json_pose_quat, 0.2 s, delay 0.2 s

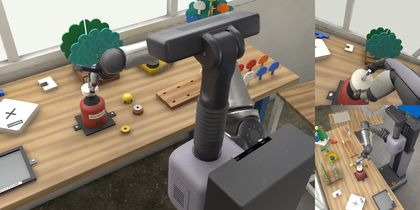R 525 64 149, 19 36 -92, 88 -47 0, 45, tips 11 9 104, 20 67 105, 5 67 105, -8 36 47. Base. Camera -339 426 853, 61 -45 -65, -59 -81 0
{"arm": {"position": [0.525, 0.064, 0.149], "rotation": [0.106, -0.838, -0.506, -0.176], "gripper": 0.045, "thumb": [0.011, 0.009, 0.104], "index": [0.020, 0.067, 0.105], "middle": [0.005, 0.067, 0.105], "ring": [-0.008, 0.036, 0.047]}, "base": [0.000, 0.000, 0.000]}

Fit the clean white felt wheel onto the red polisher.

{"arm": {"position": [0.525, 0.065, 0.148], "rotation": [0.107, -0.838, -0.506, -0.175], "gripper": 0.057, "thumb": [0.012, 0.003, 0.104], "index": [0.020, 0.074, 0.105], "middle": [0.005, 0.074, 0.105], "ring": [-0.008, 0.035, 0.049]}}
